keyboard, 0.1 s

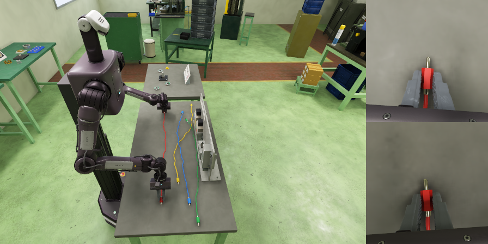R -106 1045 556, 2 91 -42, -100 0 -5, 15. L -146 1045 1360, -2 91 42, 100 0 5, 15. Base. Camera 1060, 1 65 76, 100 -2 0

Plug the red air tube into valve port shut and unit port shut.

R> r4 w1 q1 x15 L> d1 r4 s1 e1 x15
